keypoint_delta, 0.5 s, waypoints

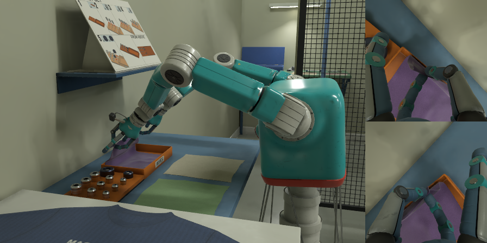R -188 382 1536, -66 72 22, 68 70 -22, 0, tips 0 -7 120, 85 0 117, 0 4 119, -75 0 122. L -251 385 1339, -65 73 22, -69 -69 22, 0, tips 0 7 121, 75 0 122, 0 -6 120, -75 0 122. Base. Camera 488, 0 22 98, 100 1 0

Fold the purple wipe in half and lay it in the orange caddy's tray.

R505505499505506499513511495t500507496i500500500m500490493r500500499 L505505499508509497509508496t500491494m500513492r500500500 B500500500
